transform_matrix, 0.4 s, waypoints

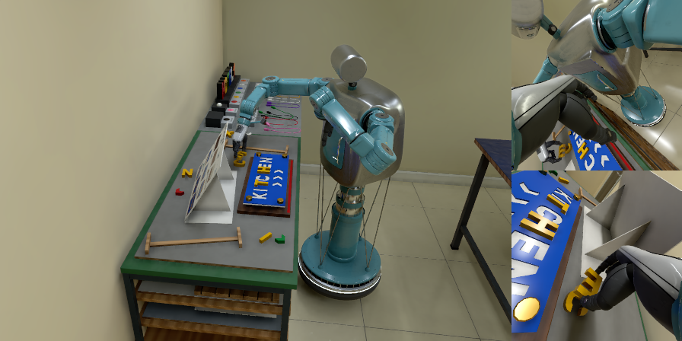R 557 -149 910, 0 -1 -100, 73 69 0, 35, tips 15 11 124, 15 79 125, 6 45 63. L 304 228 1136, 0 0 -100, 64 77 0, 51, tips 15 -2 125, 15 -92 125, 6 -44 74. Base. Camera 1015 1512 1820, -27 -82 -50, -95 30 2
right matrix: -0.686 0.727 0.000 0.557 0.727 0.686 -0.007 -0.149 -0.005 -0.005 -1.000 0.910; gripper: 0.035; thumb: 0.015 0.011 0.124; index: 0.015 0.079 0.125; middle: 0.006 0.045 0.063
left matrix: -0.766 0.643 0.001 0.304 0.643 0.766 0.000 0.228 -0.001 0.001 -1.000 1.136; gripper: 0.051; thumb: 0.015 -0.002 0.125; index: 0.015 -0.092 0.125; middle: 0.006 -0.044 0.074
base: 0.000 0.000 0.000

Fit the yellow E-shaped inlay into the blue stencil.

right matrix: -0.933 0.359 0.004 0.532 0.359 0.933 0.001 -0.125 -0.003 0.002 -1.000 0.920; gripper: 0.020; thumb: 0.015 0.028 0.122; index: 0.017 0.062 0.123
left index: 0.016 -0.092 0.126; middle: 0.006 -0.044 0.075
